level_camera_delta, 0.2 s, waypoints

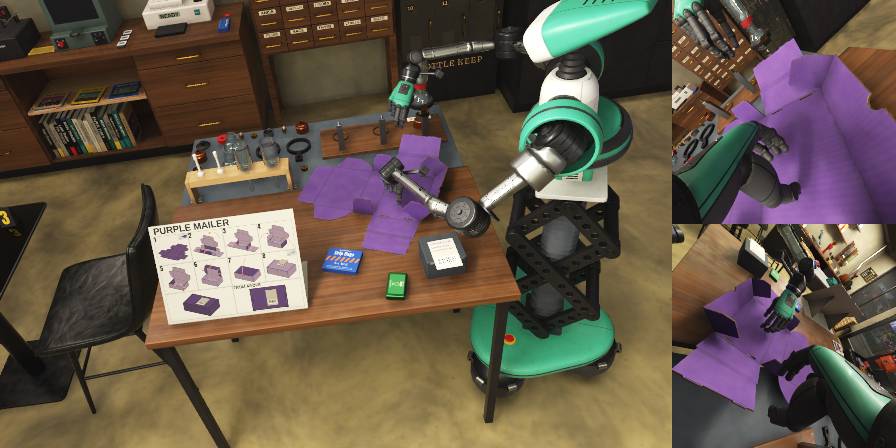R 107 1107 1731, -15 99 6, -42 -1 -91, 44, tips 15 17 124, 23 75 125, 6 76 125, -10 40 66, -22 39 60. L 67 1243 1473, 1 100 1, -7 1 -100, 48, tips 15 -15 125, 21 -76 125, 4 -81 126, -12 -77 122, -28 -78 109. Base. Camera 2069, -8 67 73, 99 12 0

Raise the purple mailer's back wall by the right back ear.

R480500480501498505496t501505499i500497500m500497500r500500500l501500499 L504500498499492500493t500497500i500502500m500506500r500501500l500501500 B500500500
